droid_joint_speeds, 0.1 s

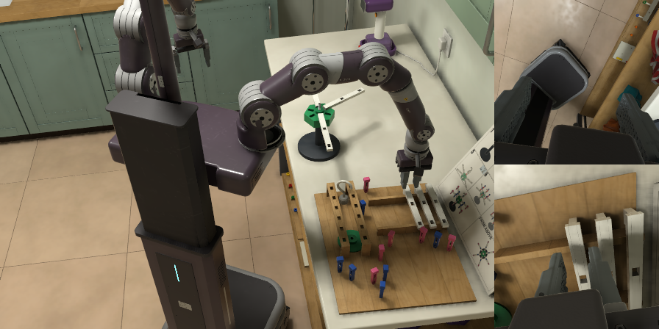R joints 61 56 22 76 2 27 -90, 277 -577 89, 1 2 -100, 46 -89 -1, 27. L joints 5 18 20 108 0 33 35, 412 218 274, 0 0 -100, 64 -77 0, 94. Torso joints 828. Base. Camera -1031 -707 1363, 65 34 -68, 40 -91 -7

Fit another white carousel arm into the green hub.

[0.04, 0.04, 0.00, -0.03, 0.01, -0.01, -0.05, 0.72, 0.00, 0.00, 0.00, 0.00, 0.00, 0.00, 0.00, 0.00, 0.000, 0.000, 0.000, 0.00]
